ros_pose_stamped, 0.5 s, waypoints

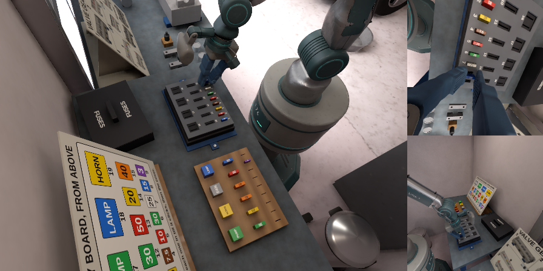R 426 -22 933, 26 4 -97, 96 12 26, 18. Camera 602 475 1524, -19 -45 -88, -96 26 7
pose: {position: {x: 0.4256, y: -0.0220, z: 0.9327}, orientation: {x: 0.655, y: 0.744, z: 0.102, w: 0.084}}
gripper: {position: 0.0177}

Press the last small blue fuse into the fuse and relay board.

pose: {position: {x: 0.4244, y: -0.0211, z: 0.9243}, orientation: {x: 0.651, y: 0.747, z: 0.102, w: 0.083}}
gripper: {position: 0.0077}
